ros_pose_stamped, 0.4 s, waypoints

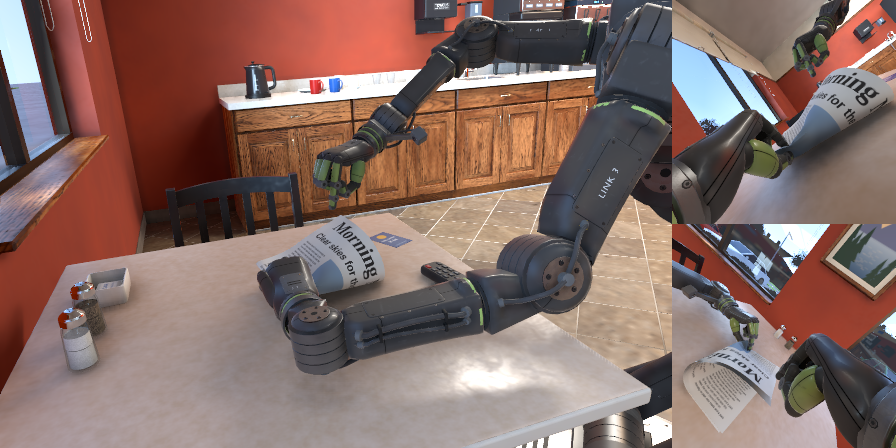R 527 219 129, 15 45 -88, 28 84 47, 0, tips 21 45 80, 17 48 125, 6 44 75, -10 40 66, -22 39 60. L 519 401 28, 55 -53 -64, -47 44 -77, 0, tips 16 -41 123, 16 -55 124, 7 -45 63, -10 -43 56, -22 -41 51. Camera 108 993 393, 45 -83 -33, -89 -45 -6
right_pose: {position: {x: 0.5274, y: 0.2191, z: 0.1285}, orientation: {x: 0.153, y: 0.958, z: 0.239, w: 0.038}}
right_gripper: {position: 0.0000}
right_thumb: {thumb_x: 0.0212, thumb_y: 0.0447, thumb_z: 0.0803}
right_index: {index_x: 0.0171, index_y: 0.0481, index_z: 0.1246}
right_middle: {middle_x: 0.0061, middle_y: 0.0436, middle_z: 0.0747}
right_ring: {ring_x: -0.0098, ring_y: 0.0399, ring_z: 0.0665}
right_little: {little_x: -0.0222, little_y: 0.0388, little_z: 0.0596}
left_pose: {position: {x: 0.5191, y: 0.4008, z: 0.0278}, orientation: {x: -0.358, y: 0.833, z: -0.391, w: 0.162}}
left_gripper: {position: 0.0000}
left_thumb: {thumb_x: 0.0159, thumb_y: -0.0410, thumb_z: 0.1226}
left_index: {index_x: 0.0164, index_y: -0.0554, index_z: 0.1239}
left_middle: {middle_x: 0.0069, middle_y: -0.0451, middle_z: 0.0628}
left_ring: {ring_x: -0.0099, ring_y: -0.0434, ring_z: 0.0556}
left_little: {little_x: -0.0216, little_y: -0.0414, little_z: 0.0507}

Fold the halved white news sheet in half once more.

right_pose: {position: {x: 0.5236, y: 0.2234, z: 0.1239}, orientation: {x: 0.153, y: 0.958, z: 0.239, w: 0.039}}
right_thumb: {thumb_x: 0.0213, thumb_y: 0.0450, thumb_z: 0.0811}
right_index: {index_x: 0.0170, index_y: 0.0480, index_z: 0.1248}
right_middle: {middle_x: 0.0060, middle_y: 0.0430, middle_z: 0.0742}
right_ring: {ring_x: -0.0097, ring_y: 0.0399, ring_z: 0.0664}
right_little: {little_x: -0.0222, little_y: 0.0388, little_z: 0.0595}
left_pose: {position: {x: 0.5192, y: 0.4008, z: 0.0277}, orientation: {x: -0.358, y: 0.833, z: -0.391, w: 0.162}}
left_thumb: {thumb_x: 0.0174, thumb_y: -0.0564, thumb_z: 0.1166}
left_index: {index_x: 0.0193, index_y: -0.0393, index_z: 0.1169}
left_middle: {middle_x: 0.0068, middle_y: -0.0451, middle_z: 0.0628}
left_ring: {ring_x: -0.0100, ring_y: -0.0437, ring_z: 0.0554}
left_little: {little_x: -0.0212, little_y: -0.0414, little_z: 0.0507}
